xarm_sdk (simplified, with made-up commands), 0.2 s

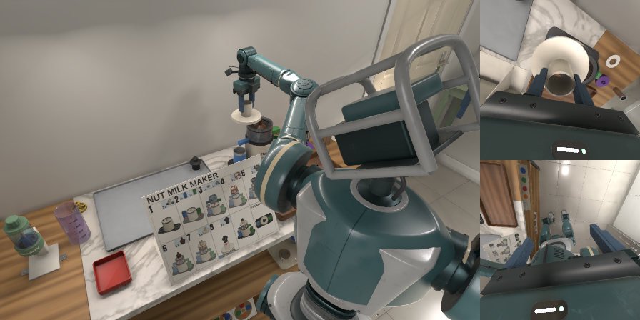R 332 -115 1419, 0 0 -100, 0 -100 0, 110. L 394 631 1171, 0 -1 -100, 100 -6 0, 47. Base. Camera -435 -61 1734, 59 52 -62, 66 -75 0
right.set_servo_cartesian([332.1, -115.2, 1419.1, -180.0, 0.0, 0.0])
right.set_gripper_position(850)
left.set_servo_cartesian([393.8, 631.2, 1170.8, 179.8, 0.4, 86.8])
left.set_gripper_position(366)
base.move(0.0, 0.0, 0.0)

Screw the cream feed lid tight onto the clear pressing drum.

right.set_servo_cartesian([332.6, -115.5, 1419.0, -180.0, 0.0, 0.0])
left.set_servo_cartesian([419.3, 620.9, 1167.7, 179.8, 0.4, 86.8])
left.set_gripper_position(320)
base.move(-0.1, 0.0, 0.0)
